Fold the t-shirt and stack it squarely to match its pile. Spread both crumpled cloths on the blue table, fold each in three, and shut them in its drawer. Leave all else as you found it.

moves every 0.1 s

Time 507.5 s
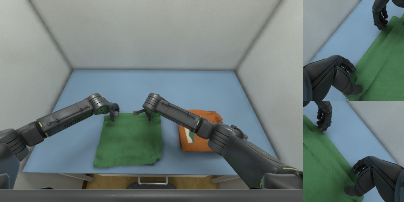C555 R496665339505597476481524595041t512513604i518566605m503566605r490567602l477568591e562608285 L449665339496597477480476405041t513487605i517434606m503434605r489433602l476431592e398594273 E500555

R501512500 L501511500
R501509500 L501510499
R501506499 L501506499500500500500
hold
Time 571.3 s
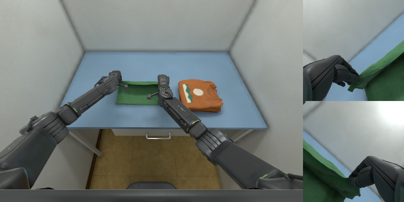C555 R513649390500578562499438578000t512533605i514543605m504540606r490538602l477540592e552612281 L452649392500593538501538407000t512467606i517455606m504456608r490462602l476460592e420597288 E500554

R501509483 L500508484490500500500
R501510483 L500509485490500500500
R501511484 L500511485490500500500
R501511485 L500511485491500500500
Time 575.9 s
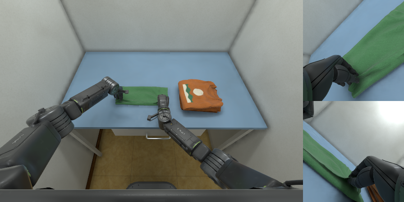C555 R513667369499579562500438579000t512532605i516542605m504540606r489540602l476542592e556620266 L452669373500598483500483402000t512467606i517455606m503456607r490460602l476458592e424594293 E500554

Rt500489500i501512500m500515500r499517500l500517501 L500499496502500499500t501514498i501484499m501484498r499480500l500480500
R501499498t500488500i501516500m500511500r501512500l501512500 L501500496t501516498i500483498m501486499r500484500l501487499
Rt500492500i501510499m500508499r501506500l501505499 L500500496t501509499i500490499
R501499498499500499500t500497500i500505500l501503499 L500500496501500500500t500503500i500497500l501497499
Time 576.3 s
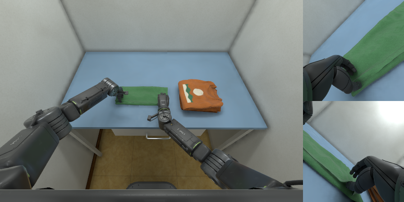C555 R513667369499579562500438579020t512522605i518555606m503554606r489557603l476558593e556621266 L452669372500599484500484401028t513480604i518440605m503441605r489441602l476440592e422595292 E500554

Rm500503500 L500499497502500500500
L500499497
R500499498
hold
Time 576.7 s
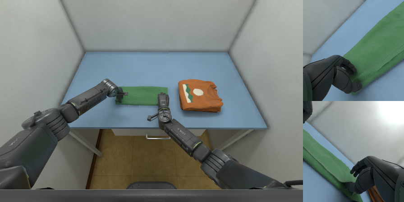C555 R513667369500579561499439579025t513521605i517558606m503558605r490558603l477560592e556621266 L452669372500599486500486401030t513482605i518439605m504439605r489439602l476437591e421595291 E500554

hold
hold
R501499497
R501499495 L501497498501499500500
R501499492 L501495497
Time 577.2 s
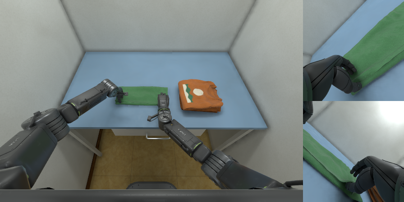C555 R513667368500579561499439579025t513521605i517558606m503558605r490558603l477560592e556621265 L452669371501599486500486401030t513482605i518439605m504439605r489439602l476437591e421595291 E500554

R501499489 L500494496502499500500
R500499486501500501500 L500492495503500500500
R500499484 L499491495503500500500
R500500482 L500490495503500500500
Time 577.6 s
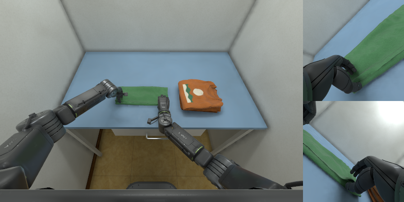C555 R513667364499579561500439579025t513521605i517558606m503558605r490558603l477560592e558622262 L452667371501599489501489401030t513482605i518439605m504439605r489439602l476437591e418595289 E500554

R500499482e507503490 L499489495503500500500e489496497
R500498482499501500500 L499488495504502500500
R500496482 L498488495504503500500
R500494483498500500500 L497487495504503500500
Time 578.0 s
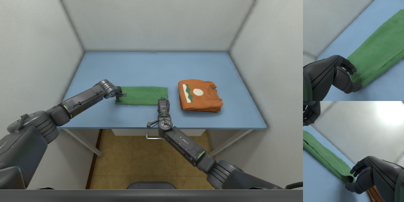C555 R513666358500579561500439579025t513521605i517558606m503558605r490558603l477560592e560623258 L451663369500600493499493400030t513482605i518439605m504439605r489439602l476437591e414594288 E500554

R499492483498500500500 L496487495503503500500
R499489483498500500500 L494486496504503500500
R499488483498500500500 L493485496504504500500
R499487485498500500500 L493486497503504500500
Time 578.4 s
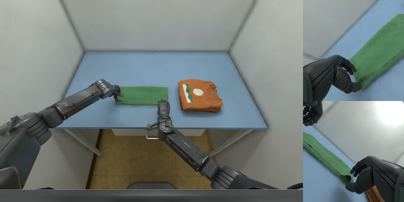C555 R513664354500581559500441581025t513521605i517558606m503558605r490558603l477560592e562624254 L450660369500600497496497400030t513482605i518439605m504439605r489439602l476437591e409593286 E500554

R498488486 L493487497503503500500
R499490489499500500500 L495490498502502500500
R499492492 L496492498502502500500
R500495495499500500500
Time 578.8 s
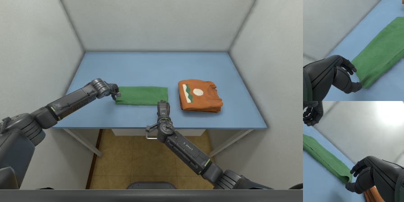C555 R512660350500581558500442581025t513521605i517558606m503558605r490558603l477560592e564625251 L448656368500600500493500400030t513482605i518439605m504439605r489439602l476437591e406592284 E500554

hold
hold
hold
hold
R500499494t500497500i500503500m500503500r500504500l500503500 L501499499t500505500i500496500m500496500r500495500l500495500
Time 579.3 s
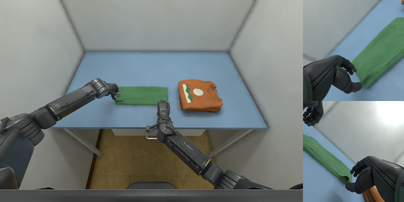C555 R512660349500582557500443582025t513521605i517558606m503558605r490558603l477560592e564625251 L448656368500600500492500400030t513482605i518439605m504439605r489439602l476437591e405592284 E500554

R500499488 L502499499t500509500i500492500m500492500r500491500l501492500
R499500479499500500500m500503500 L503499499501501500500i500492500
R499501472e507502483 L504499499l500496500
R498502464498500500500e508502478 L505499499502502500500
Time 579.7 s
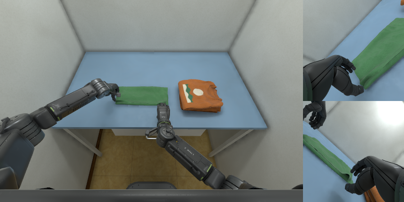C555 R511660343500582557500443582031t512518605i517561606m503561605r490562603l477563592e565625247 L448656368500600501491501400047t512490605i518431605m504431605r489431602l477429592e406592284 E500554

R497503459e509501475 L506500500502502500500
R497504457498500500500 L507500500503502500500
R496505458498500500500 L507500500503502500500
R497506461498500500500 L507500500502503500500
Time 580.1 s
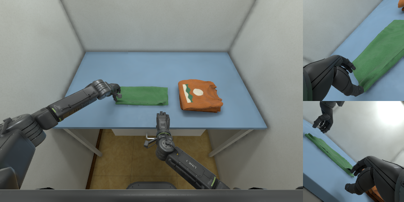C555 R510662330500584555500445584031t512518605i517561606m503561605r490562603l477563592e568626239 L450656369500600503489503401047t512491605i518431605m504431605r489431602l477429592e406592284 E500554

R497508464498500500500 L507501501502503500500
R497511468498500500500 L507501501502503500500
R497516470497500500500 L507501501502502500500
R496522473 L507501501502502500500
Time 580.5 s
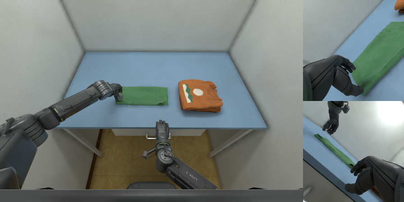C555 R509665321500585553500447585031t512518605i517561606m503561605r490562603l477563592e569626232 L452656369500600505486505401047t512491605i518431605m504431605r489431602l477429592e407593284 E500554

R496528475498500500500 L507501501502502500500
R497532480498500500500 L507501501
R498534485498500500500 L507501501502502499500
R499534491 L506502501
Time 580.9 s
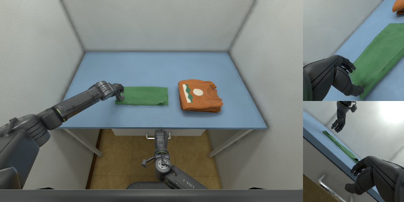C555 R508676314500586551500449586031t512518605i517561606m503561605r490562603l477563592e567626228 L454657370501600507484507402047t512491605i518431605m504431605r489431602l477429592e408594285 E500554

R500532496e494502509 L505502500
R500528500 L504501500
R501524503 L503501500
R501519504 L503500500
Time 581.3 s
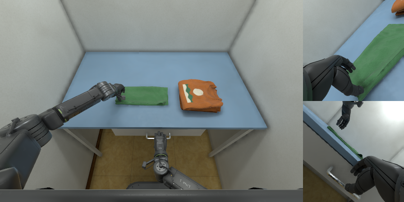C555 R508685314500586551500449586031t512518605i517561606m503561605r490562603l477563592e565627231 L455658371501600508483508402047t512491605i518431605m504431605r489431602l477429592e409594285 E500554

R500514504 L502500499
R500508502
R500504501
hold
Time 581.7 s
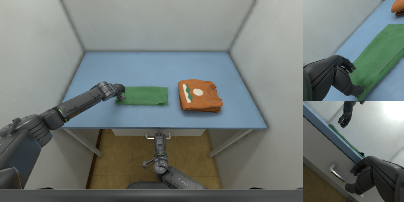C555 R508688315500586551500449586031t512518605i517561606m503561605r490562603l477563592e563627233 L456658371501600508483508402047t512491605i518431605m504431605r489431602l477429592e410594285 E500554

hold
hold
R501503501
R501506503
R501511506
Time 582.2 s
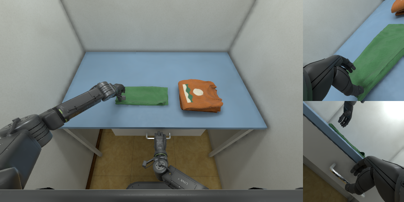C555 R508689315500586550500450586031t512518605i517561606m503561605r490562603l477563592e562627234 L456658371501600508483508402047t512491605i518431605m504431605r489431602l477429592e410594285 E500554

R500514508
R500516508499500500500
R500516509
R501514508
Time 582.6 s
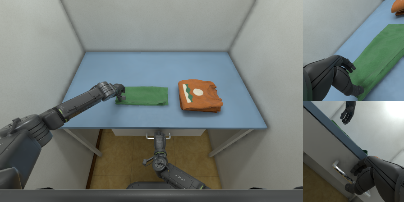C555 R508694318500587550500450587031t512518605i517561606m503561605r490562603l477563592e560627237 L456658371501600508483508402047t512491605i518431605m504431605r489431602l477429592e410594285 E500554

R501512506
hold
hold
R501501500
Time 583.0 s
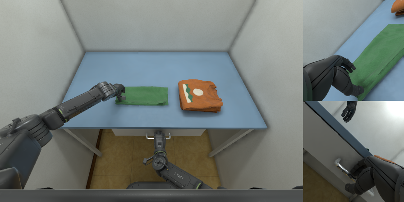C555 R508697320500587550500450587030t512518605i517561606m503560605r490562603l477563592e558627240 L456658371501600508483508402047t512491605i518431605m504431605r489431602l477429592e410594285 E500554

hold
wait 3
Rt500504500i500496500m500498500r500496500l500498500
Rt500506500i500493500m500495500r500494500l500495500
Rt500506500r500494500
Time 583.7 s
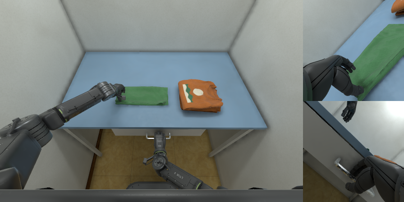C555 R508697320500587550500450587023t513522605i517556606m503557605r490557603l477560592e558627240 L456658371501600508483508402047t512491605i518431605m504431605r489431602l477429592e410594285 E500554

Rt500506500i500493500m500495500r500494500l500495500
Rt500505500i500493500m500495500r500494500l500495500
Rt500505500i500493500m500495500r500494500l500495500
Rt500505500i500493500m500495500r500494499l500495500
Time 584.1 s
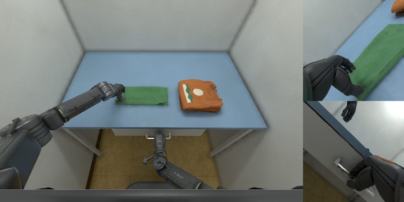C555 R508697320500587550500450587010t513528605i517549606m503551605r490550603l477554592e558627240 L456658371501600508483508402047t512491605i518431605m504431605r489431602l477429592e410594285 E500554

Rt500505500i500493500m500495500r500494499l500495500
Rt500505500i500494499m500495500r500494500l500495500
Rt500505500m500495500r500495500l500495500
Rt500501499m500495500r500496500l500495500
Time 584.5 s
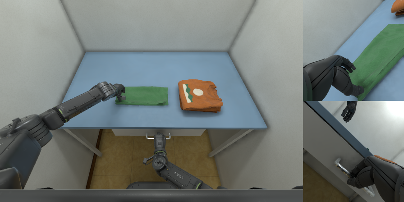C555 R508697320500587550500450587001t513531605i518544606m503545605r489545603l477548592e558627240 L456658370501600508483508402047t512491605i518431605m504431605r489431602l477429592e410594285 E500554

Rt500507497i500495498m500499499r500498499l500493500
Rt502520492i499489496m500497498r501497499l500493500
Rt504531484i498483492m501495496r501495498l501498499
Rt505534481i498482491m501494496r501495498l502496498 L501499499
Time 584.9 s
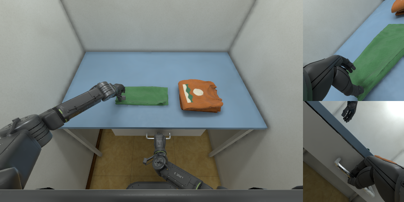C555 R508697320500587550499450587000t513533604i518542605m504542603r490543602l477546593e558627240 L456658370502600508483508402047t512491605i518431605m504431605r489431602l477429592e410594285 E500554

R500499499500500501500m500495497l502494498
Rt504531482m500496498l501496499
hold
Rl502495498
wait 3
R500498498l500496499
R500498496
R500498494
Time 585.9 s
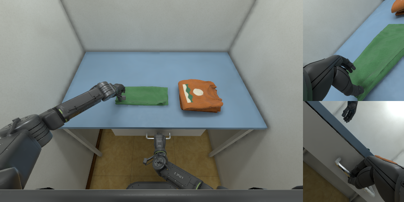C555 R508697320500587550499450587000t513534604i518542605m504542603r490543602l476546593e558627240 L456658370501600508483508402047t512491605i518431605m504431605r489431602l477429592e410594285 E500554

R500498491
R500498488
R500498485
R500498481
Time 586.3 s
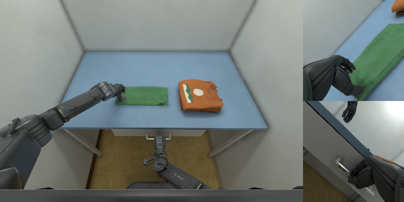C555 R508697317500587550499450587000t513535604i518544606m504543604r490544603l476547593e558627238 L456658370502600507483508402047t512491605i518431605m504431605r489431602l477429592e410594283 E500554

R500498477
R500498475
R500498474
R500498473
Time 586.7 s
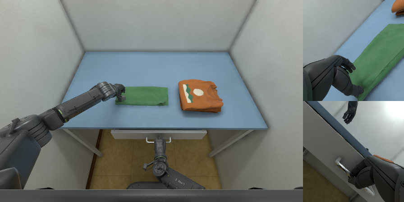C555 R508697312500587550499450587000t513535604i518544606m504543604r490544603l476548593e559627235 L456658370502600508483508402047t512491605i518431605m504431605r489431602l477429592e409594284 E500554

R500498471
R500498470
R501498469
R501498469
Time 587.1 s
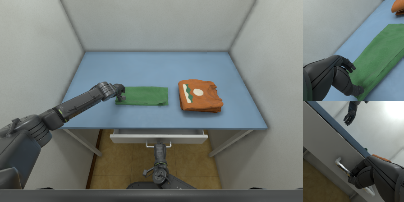C555 R508697305500587550499450587000t513535604i518544606m504543604r490544603l476548593e561627231 L456658370502600508483508402047t512491605i518431605m504431605r489431602l477429592e409594284 E500554

R501498469
R501498470
R501498469
R501498469
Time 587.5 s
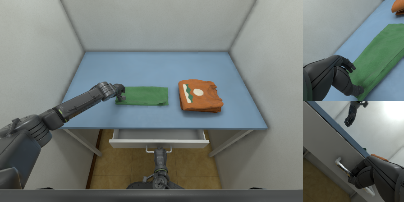C555 R508697298500587550499450587000t513535604i518544606m504543604r490544603l476548593e562626226 L456658370502600508483508402047t512491605i518431605m504431605r489431602l477429592e410594284 E500554

R501498469
R501498469
R501498469
R501498469
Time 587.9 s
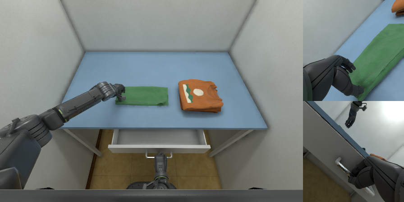C555 R508697291500587550499450587000t513535603i518544606m504543604r490544603l476548593e563626222 L456658370502600508483508402047t512491605i518431605m504431605r489431602l477429592e410594284 E500554

R501498469
R501498469
R501498469
R501498469
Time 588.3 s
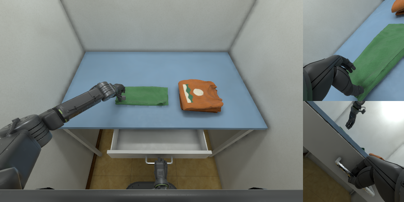C555 R508697284500587550499450587000t513535603i518544606m504543604r490544603l476548593e564625219 L456658370502600508483508402047t512491605i518431605m504431605r489431602l477429592e410594284 E500554

R501498469
R502498469
R502498469
R502498469
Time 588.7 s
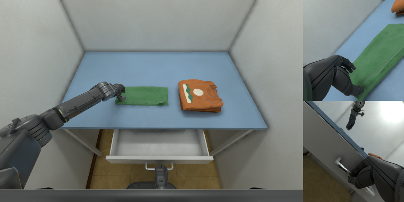C555 R508697278500587550499450587000t513535603i518544606m504543604r490544603l477548593e565624215 L456658370502600508483508402047t512491605i518431605m504431605r489431602l477429592e410594284 E500554

R502498469
R502498469
R502498469
R502498471
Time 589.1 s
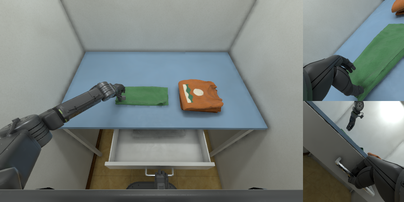C555 R508697271500587550499450587000t513535604i518544606m504543604r490544603l477548593e565623212 L456658370502600508483508402047t512491605i518431605m504431605r489431602l477429592e410594284 E500554

R502498473
R502498475
R502498477
R502498479
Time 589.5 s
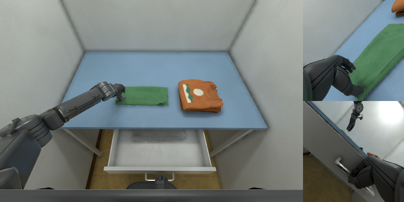C555 R508697265500587550499450587000t513535603i518544606m504543604r490544603l477548593e565622210 L456658370502600508483508402047t512491605i518431605m504431605r489431602l477429592e410594284 E500554

R502498480
R502498482
R502498484
R502498486
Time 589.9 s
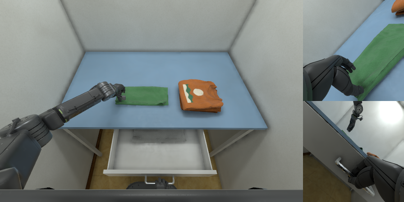C555 R508697262500587550499450587000t513535603i518544606m504543604r490544603l477548593e565622208 L456658370502600508483508402047t512491605i518431605m504431605r489431602l477429592e410594284 E500554

hold
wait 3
R502498493t502516493i499490496m500497499r500497499l500497499
R502498494t500499500i500499500m500499500r500499500l500500501
R502498495i500501500m500501500r500501500l500501500
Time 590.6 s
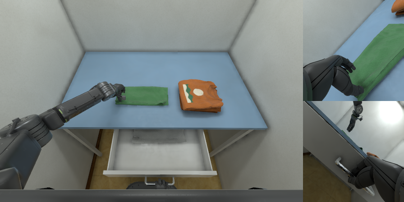C555 R508697261500587550499450587000t513534604i519546606m504544605r489545603l477549593e565622208 L456658370502600508483508402047t512491605i518431605m504431605r489431602l477429592e410594284 E500554

R502499496t500499499i499500499m500501499r500501499l500501499
R502500498t500499500i499500499m500501499r500502499l500502499
R502499500t500498500i500501499m500501499r500502499l500502500
Rt500491501i500511500m500508500r500508499l500508499
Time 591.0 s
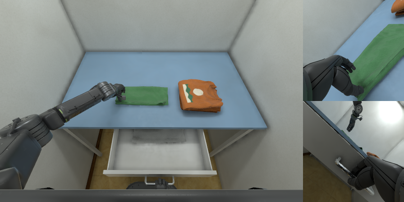C555 R508697261499587550499450587003t513532604i518548606m504547605r489549603l478551593e565622209 L456658371502600508483508402047t512491605i518431605m504431605r489431602l477429592e410594285 E500554

Rt500486501i500516498m500516500r501513499l499514498
Ri500511499m499516500r501509499l499511499
Rm499508500r500506500l499506499
Rm500501501r500502500l500501500
